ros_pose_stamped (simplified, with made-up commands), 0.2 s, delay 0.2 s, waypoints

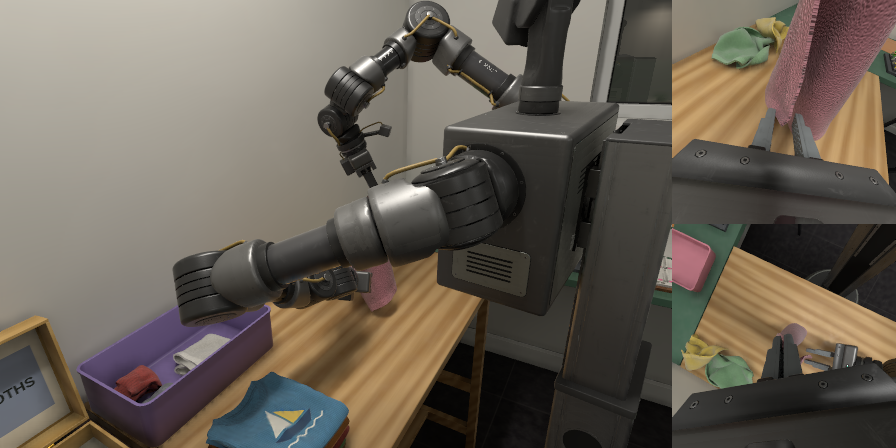R 422 -77 327, -30 -30 -90, -71 70 0, 3. L 437 5 111, 37 -78 -50, -91 -42 0, 25. Base. Camera -161 784 662, 59 -71 -37, -78 -63 -4
right_pose: {position: {x: 0.4223, y: -0.0774, z: 0.3266}, orientation: {x: 0.377, y: -0.900, z: 0.084, w: 0.203}}
right_gripper: {position: 0.0027}
left_pose: {position: {x: 0.4366, y: 0.0051, z: 0.1108}, orientation: {x: 0.731, y: -0.466, z: 0.421, w: 0.266}}
left_gripper: {position: 0.0247}
base: {forward: 0.0000, left: 0.0000, turn_left: 0.000}

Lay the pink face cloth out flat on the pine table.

right_pose: {position: {x: 0.4223, y: -0.0773, z: 0.3267}, orientation: {x: 0.377, y: -0.900, z: 0.084, w: 0.203}}
right_gripper: {position: 0.0043}
left_pose: {position: {x: 0.4364, y: 0.0050, z: 0.1110}, orientation: {x: 0.728, y: -0.467, z: 0.423, w: 0.268}}
left_gripper: {position: 0.0167}
base: {forward: -0.0002, left: 0.0000, turn_left: 0.000}
